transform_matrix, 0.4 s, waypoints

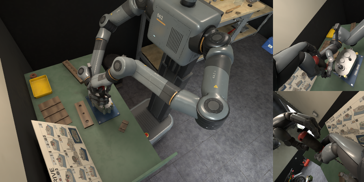R 475 -7 1083, -49 87 1, 87 49 -1, 4, tips 17 36 123, 24 57 125, 6 57 125, -14 57 121. L 490 -32 1137, 0 0 -100, -79 62 0, 42, tips 17 -18 123, 26 -76 124, 6 -76 125, -13 -40 67. Base. Camera 698 392 1807, -42 -39 -82, -77 62 10
right matrix: 0.014 0.872 -0.490 0.475 -0.006 0.490 0.872 -0.007 1.000 -0.009 0.012 1.083; gripper: 0.004; thumb: 0.017 0.036 0.123; index: 0.024 0.057 0.125; middle: 0.006 0.057 0.125; ring: -0.014 0.057 0.121
left matrix: -0.618 -0.786 -0.004 0.490 -0.786 0.618 0.000 -0.032 0.002 0.004 -1.000 1.137; gripper: 0.042; thumb: 0.017 -0.018 0.123; index: 0.026 -0.076 0.124; middle: 0.006 -0.076 0.125; ring: -0.013 -0.040 0.067
base: 0.000 0.000 0.000

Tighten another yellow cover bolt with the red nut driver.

right index: 0.024 0.056 0.125; ring: -0.014 0.058 0.121
left matrix: -0.618 -0.786 -0.004 0.490 -0.786 0.618 0.001 -0.032 0.002 0.004 -1.000 1.137; gripper: 0.031; thumb: 0.017 -0.025 0.123; index: 0.026 -0.069 0.124; middle: 0.006 -0.067 0.124; ring: -0.013 -0.040 0.066
